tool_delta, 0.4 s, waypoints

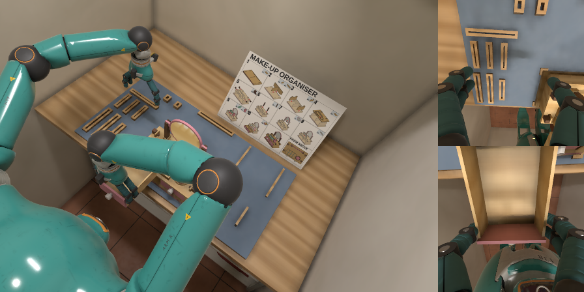R -156 854 365, 1 100 1, 83 0 -55, 97, tips 0 -58 146, 12 57 147, -12 56 146. L -130 856 739, -1 100 -1, 83 0 -56, 118, tips 0 68 145, 12 -67 147, -12 -67 147. Base. Camera 1020, 15 84 53, 98 -17 0

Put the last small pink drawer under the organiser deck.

R501500586501500500485t500536497i500470499m500470499 L500501500500500500501t500501500i500500500m500500500 B500500500
